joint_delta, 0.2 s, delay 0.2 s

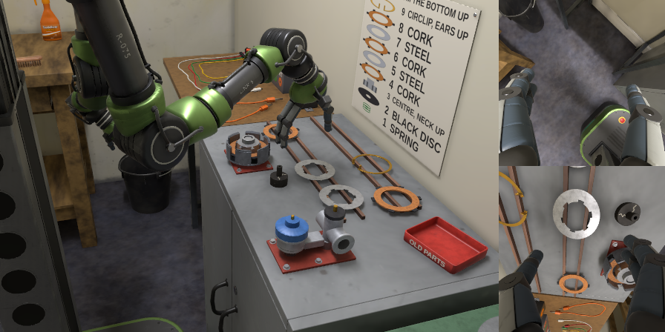R joints -27 8 104 -9 -70 -164, 537 0 999, 4 5 -100, -98 -20 -5, 116, tips 0 -67 146, 12 66 147, -12 66 147. L joints 102 -9 75 37 -93 9, 145 509 738, 33 33 -88, 63 -77 -5, 126, tips 0 75 145, 12 -74 147, -12 -74 147. Torso joints 747. Base. Camera 101 -938 1500, 26 82 -50, 96 -29 2

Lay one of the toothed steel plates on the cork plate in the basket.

R526520411488532498501t500500500i500499500m500500499 L501500500500499499500 B500500500
